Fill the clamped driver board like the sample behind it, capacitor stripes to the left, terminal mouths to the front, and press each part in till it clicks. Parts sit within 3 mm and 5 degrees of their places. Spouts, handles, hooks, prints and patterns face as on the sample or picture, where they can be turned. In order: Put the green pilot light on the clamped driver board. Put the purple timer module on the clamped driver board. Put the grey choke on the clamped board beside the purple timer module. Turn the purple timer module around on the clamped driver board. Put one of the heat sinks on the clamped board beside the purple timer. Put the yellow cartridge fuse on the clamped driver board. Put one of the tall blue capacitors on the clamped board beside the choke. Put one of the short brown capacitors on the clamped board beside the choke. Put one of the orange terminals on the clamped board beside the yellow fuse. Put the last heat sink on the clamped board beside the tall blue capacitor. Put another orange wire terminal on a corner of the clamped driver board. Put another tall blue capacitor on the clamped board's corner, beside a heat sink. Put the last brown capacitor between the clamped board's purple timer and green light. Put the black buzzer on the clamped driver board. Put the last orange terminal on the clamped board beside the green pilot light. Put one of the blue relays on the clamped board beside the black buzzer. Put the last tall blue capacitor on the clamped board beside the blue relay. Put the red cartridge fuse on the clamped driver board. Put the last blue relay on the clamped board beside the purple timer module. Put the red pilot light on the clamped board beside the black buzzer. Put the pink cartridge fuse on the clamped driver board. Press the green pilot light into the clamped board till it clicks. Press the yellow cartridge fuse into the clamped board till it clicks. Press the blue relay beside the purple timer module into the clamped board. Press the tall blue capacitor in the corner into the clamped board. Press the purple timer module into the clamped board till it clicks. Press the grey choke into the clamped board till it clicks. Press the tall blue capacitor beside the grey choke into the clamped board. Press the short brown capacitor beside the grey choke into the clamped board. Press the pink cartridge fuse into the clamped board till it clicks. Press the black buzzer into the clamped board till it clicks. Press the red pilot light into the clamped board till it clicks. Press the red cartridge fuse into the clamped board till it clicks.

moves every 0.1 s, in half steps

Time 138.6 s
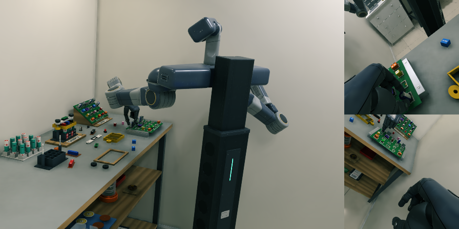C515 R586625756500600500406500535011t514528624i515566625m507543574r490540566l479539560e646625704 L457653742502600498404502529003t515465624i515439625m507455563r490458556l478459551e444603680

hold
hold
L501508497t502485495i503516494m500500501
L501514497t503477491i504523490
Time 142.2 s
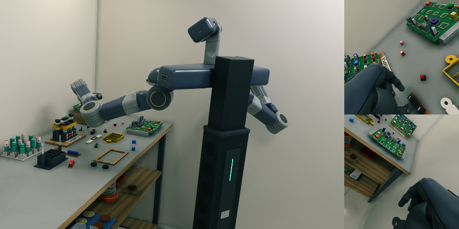C515 R586625756500600500406500535011t514528624i515566625m507543574r490540566l479539560e646625705 L405651726501600499468500405016t515475625i515431626m507457574r490460566l479461560e427614634

L386514534501454502500
L431518521502472503500
L471520510500488504500
L493514504499496503500
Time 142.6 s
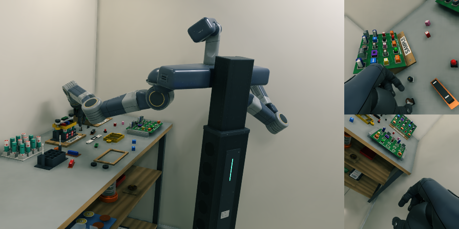C515 R586625756500600500406500535011t514528624i515566625m507543574r490540566l479539560e646625705 L391655730500600500486500401016t515475625i515431626m507457574r490460566l479461560e427611641

hold
hold
hold
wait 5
L501502497502502499500t500496499i500503499
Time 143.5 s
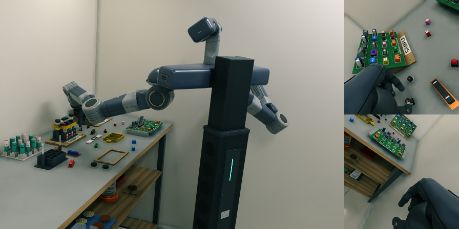C515 R586625756500600500406500535011t514528624i515566625m507543574r490540566l479539560e646625705 L392655731500600499486499401016t515475625i515431626m507457574r490460566l479461560e427611641

L497504495503504501500t500488497i501511497m500500499r500499499l500499499
L496506493501504502500t500496499i500503499m499500500r500499500l500499500
L497508495500502500500t501490498i501509498m500500498r500499499l500500498
L501512497t500504502i499497502m500500501r500500501l500500501
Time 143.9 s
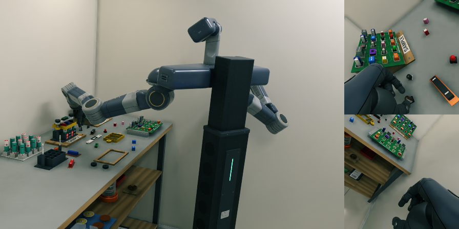C515 R586625756500600500406500535011t514528624i515566625m507543574r490540566l479539560e646625705 L391657730500600500484500401004t515467623i516438624m506457573r490459565l479461559e427612641

L502516499t500497500i500502500m500499500r499500500l501500500
L501514497t499506501i499495501m500500502r500500501l500500501
L499508498m500500501
Lt500505501
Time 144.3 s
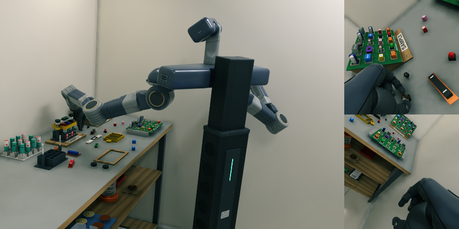C515 R586625756500600500406500535011t514528624i515566625m507543574r490540566l479539560e646625705 L391660730500600500484500401008t515470624i515436625m506457574r490459566l478461559e428614642

L502500499i500499501
hold
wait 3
Lt500494500i500506500
L502500499
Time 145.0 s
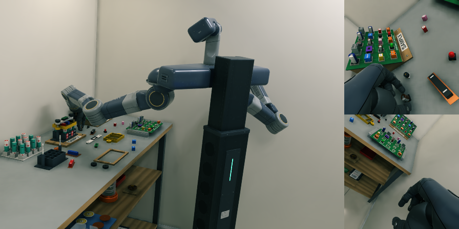C515 R586625756500600500406500535011t514528624i515566625m507543574r490540566l479539560e646625705 L391660730500600500484500401010t515471625i515436626m506457574r490459566l478461559e428614642

Lt500495500i501507500
Lt500495500i501507500
Lt500495500
L501498497t500496499i501505498
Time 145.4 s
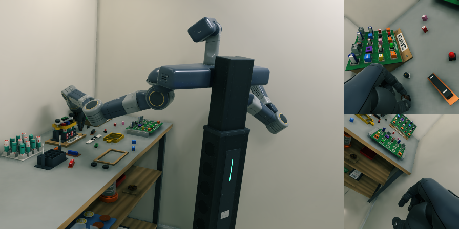C515 R586625756500600500406500535011t514528624i515566625m507543574r490540566l479539560e646625705 L391660730500600500484500401002t515466625i516442627m506457574r490459566l478461559e428614642

L501492497t500492497i501509496m500500497r500500497l501500498
L506482499500502500500t501490496i502510496e495488496
L527460503t501488496i502511496m500500497r500500497l501499497e491484489
L553442508500502500500m500500497r500500497
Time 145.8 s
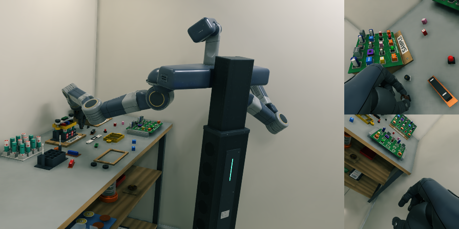C515 R586625756500600500406500535011t514528624i515566625m507543574r490540566l479539560e646625705 L393656730500600500483500401001t515465624i516443626m506457571r491459563l479460557e427612640

L587432514500502500500m500500497l500500498
L612434518500504500500i502512496m500500497r499500497l500500498
L628450521500504500500m500500497l500500498e498496492
L633468522500504500500t502488496i501512496m500500497r500499497l500499498e499496503
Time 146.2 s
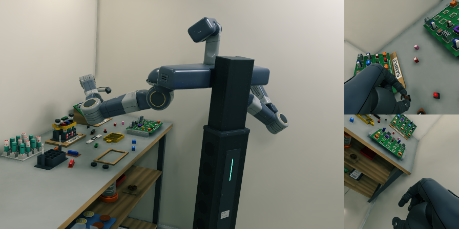C515 R586625756500600500406500535011t514528624i515566625m507543574r490540566l479539560e646625705 L415643734499600500481500402001t515465624i517443626m506456568r490459560l479460554e426611637

L636484523499504498500m500500497l500499498e501498513
L636496523499506498500e505506525
L636500523t502489497m500499498r500499498l500499498e507506533
L636500523502504499500e508502542
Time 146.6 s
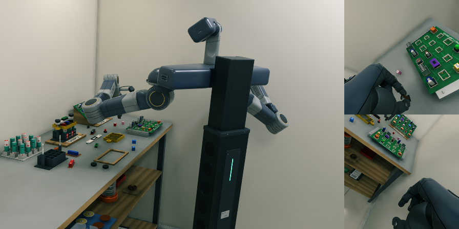C515 R586625756500600500406500535011t514528624i515566625m507543574r490540566l479539560e646625705 L445641740499600500478500403001t515465624i516443626m507456565r490458557l478459552e427611641

L632502520502504499500e511500551
L625508520499504498500e516502555
L602528517499504498500m500500499r499499499e521514548
L576546511e521524532
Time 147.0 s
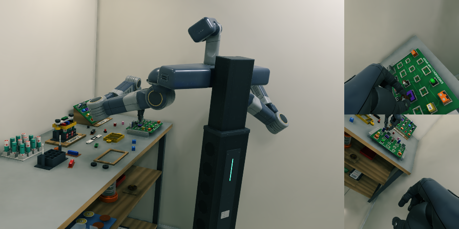C515 R586625756500600500406500535011t514528624i515566625m507543574r490540566l479539560e646625705 L471644745500600500475500403001t515465624i516443626m507455564r490458556l478458551e430612652

L544542504502502499500e514522515
L518528499
L503514498
hold
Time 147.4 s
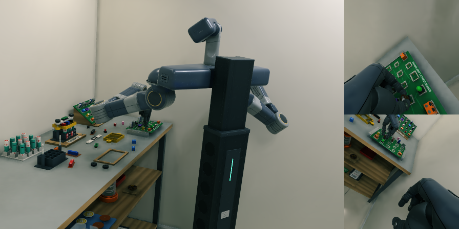C515 R586625756500600500406500535011t514528624i515566625m507543574r490540566l479539560e646625705 L478651746500600500474500403001t515465624i516443626m507455563r490457556l478458551e432616654

hold
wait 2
L498498497
L495498496
hold
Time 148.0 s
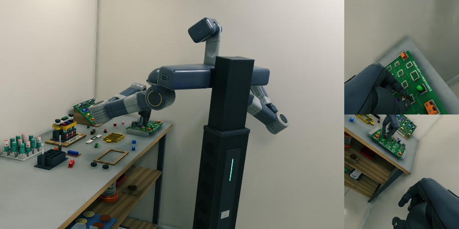C515 R586625756500600500406500535011t514528624i515566625m507543574r490540566l479539560e646625705 L477651746500600500474500403001t515465624i516443626m507455563r490457556l478458551e432616654

hold
hold
L502504499503496498500
L502510499506494494500
L501512497504496495500
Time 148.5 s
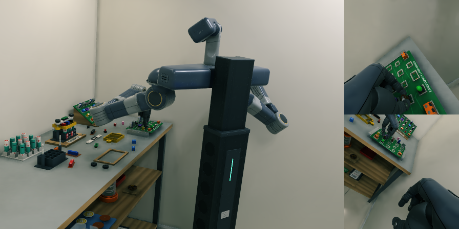C515 R586625756500600500406500535011t514528624i515566625m507543574r490540566l479539560e646625705 L477653746503600503477503403001t515465624i516443626m507455563r490457556l478458551e432618652

L501510497
L499508498
L499506498
hold
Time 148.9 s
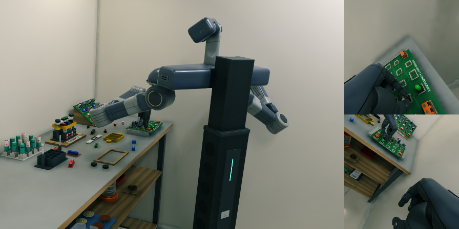C515 R586625756500600500406500535011t514528624i515566625m507543574r490540566l479539560e646625705 L477654746503600503477504403001t515466624i516444626m507455563r490457556l478458551e433619651

hold
L499510498t502481493i503517493r500500501
L499516498t504474490i505524489
L501520497t504473489i505525489
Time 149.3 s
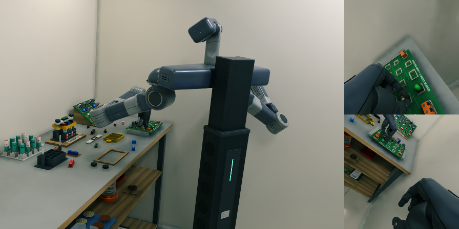C515 R586625756500600500406500535011t514528624i515566625m507543574r490540566l479539560e646625705 L477655746503600504477504403000t516465624i516444625m507455563r490457556l478458551e433620651

L499524498
L499526498t502474489i505525488r500499499
L499526498
hold
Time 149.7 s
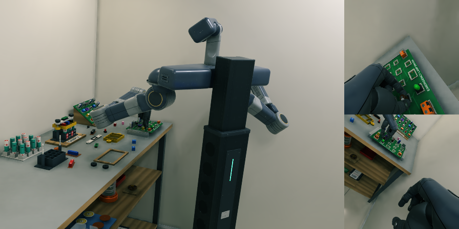C515 R586625755500600500406500535011t514528624i515566625m507543574r490540566l479539560e646625705 L477655746503600504477505403000t515465624i516445625m507455563r490457556l478458551e433620651

hold
hold
L498508497t501486496i502513495
L498496497t500499500i500500501
L499496498t500502500i500499500
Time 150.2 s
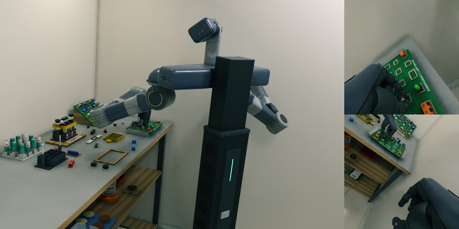C515 R586625756500600500406500535011t514528624i515566625m507543574r490540566l479539560e646625705 L477655746503600503477504403003t515467625i516444626m507455563r490457556l478458551e433620651

Lt500502499i500498499
Lt500503499i500497499
L498496497t500506500i499492500m500500502r500501502l500501501
L498486497t500504500i499492500m500503504r500502506l500500503
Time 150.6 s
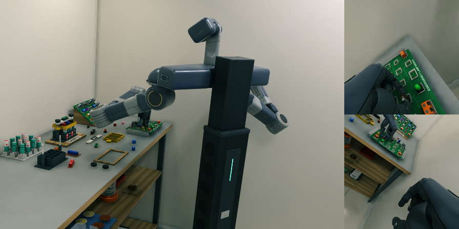C515 R586625756500600500406500535011t514528624i515566625m507543574r490540566l479539560e646625705 L477654746503600503477503403010t515472624i516438625m507456564r490457557l478459552e433620651

L492476498500496500500t500501500i499495500m500501507r500501504l500501504
L473460497500486500500m500500504r500503504l501503504e487474498
L449450495500476500500m500500502r500502504l501502504
L420462493498466501500m500500502r500501505l501501504
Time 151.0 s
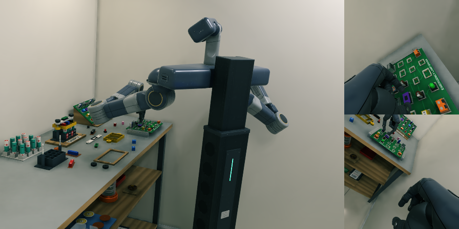C515 R586625756500600500406500535011t514528624i515566625m507543574r490540566l479539560e646625705 L469646746502600503490503401011t515472624i515434625m507457569r490460563l479461557e431615650

L395482491498456501500
L380494493498452501500m500500502e489492469
L375498492498452501500m499500502l500500501e489488474
L375498492498450501500m499500502e491490480
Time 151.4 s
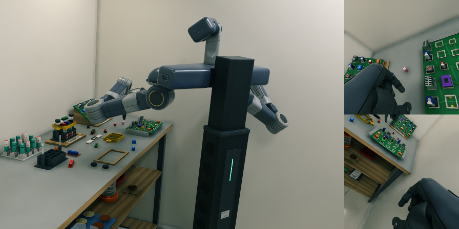C515 R586625756500600500406500535011t514528624i515566625m507543574r490540566l479539560e646625705 L443645744501600502525502403011t515472624i515434625m506457572r490460566l479461559e428613644

L375500492498450501500m500500502e493490488
L375500492498450501500m500499502e495488496
L375500492499452503500e496486505
L380510493498452501500e499490510
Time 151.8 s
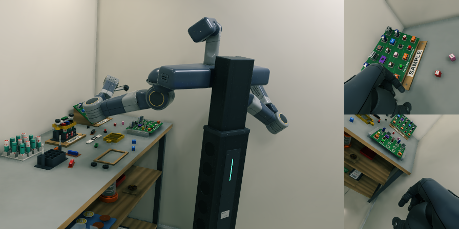C515 R586625756500600500406500535011t514528624i515566625m507543574r490540566l479539560e646625705 L415645742500600501559501419011t515472624i515434625m506457574r490460566l478461560e427611643

L389526493498454501500e503496517
L414544495498462501500e506504518
L441556495498472501500
L470546496499484503500
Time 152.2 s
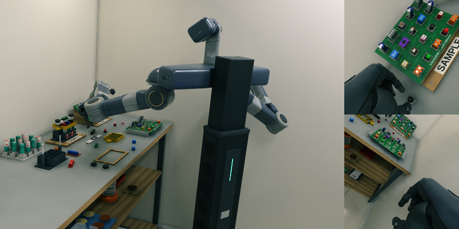C515 R586625756500600500406500535011t514528624i515566625m507543574r490540566l479539560e646625704 L398655741501600499578499437012t515472624i515434625m506456574r490460566l478461560e428611646

L490526499
L499510498
hold
hold
hold
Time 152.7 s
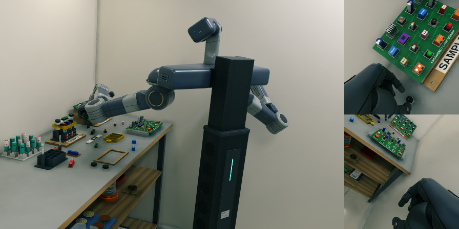C515 R586625756500600500406500535011t514528624i515566625m507543574r490540566l479539560e646625705 L398657741500600499578500438012t515472624i515434625m506456574r490460566l478461560e429613647

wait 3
L502500499
hold
hold
L501498497
hold
L502504496502502499500
L502510496502504499500
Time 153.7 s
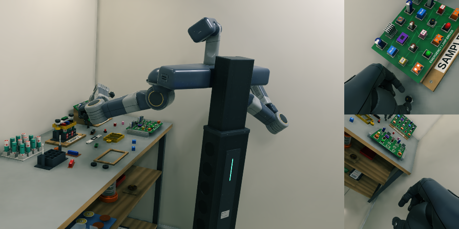C515 R586625756500600500406500535011t514528624i515566625m507543574r490540566l479539560e646625705 L398658741500600500578500437012t515472624i515434625m506456574r490460566l478461560e429614646

L501512495
L500512496500502500500
L501510497
L502508499
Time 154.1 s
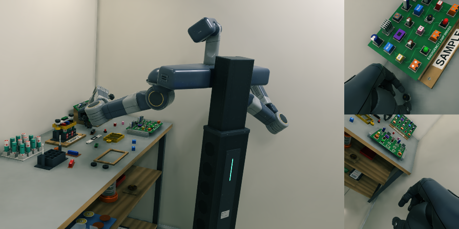C515 R586625756500600500406500535011t514528624i515566625m507543574r490540566l479539560e646625705 L398661741500600500577500436012t515472624i515434625m506456574r490460566l478461560e429615645

hold
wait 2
L501500497t500497500i501505500
hold
Lt499497500i500505500
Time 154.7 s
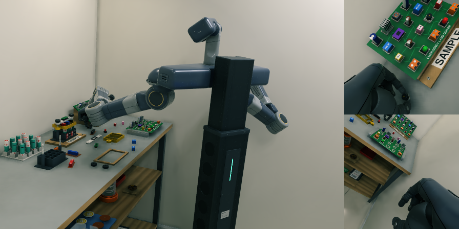C515 R586625756500600500406500535011t514528624i515566625m507543574r490540566l479539560e646625705 L398661741500600500577500436008t516470624i516438625m506456574r490460566l478461560e429616645

Lt499497500i500505500
L500500500i500505500
Lt500497500i500505500
L502492499t500499500i500502499
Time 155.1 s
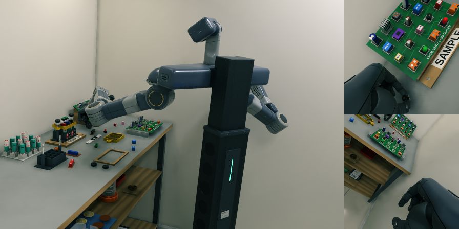C515 R586625756500600500406500535011t514528624i515566625m507543574r490540566l479539560e646625705 L398661741500600500577500436004t515468624i516442626m506456574r490460566l478461560e429615646

L506482499500498500500t501495499i501506498m500500499r500500499l501500499
L525460504500496500500t502490497i502510496m500500497r500500497l501500497
L551442512500494500500e495474519
L585432522500488500500t501489497i501510497m500500497r500500497l501500497e498466536
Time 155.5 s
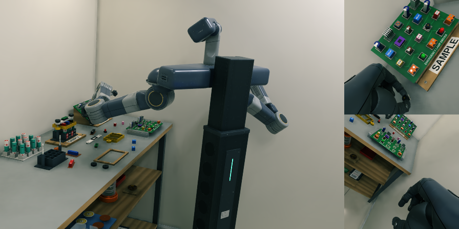C515 R586625756500600500406500535011t514528624i515566625m507543574r490540566l479539560e646625705 L404654743500600500579500438002t515467624i516444625m506456572r490460564l479461557e429612647

L610434531500486500500m500500497r500500497l501499497
L624448534500484500500m500500497
L630466536500484500500i502510496m500500497r500500497l500500498e529484578
L632484536500484500500m500500497l500500498e539488584
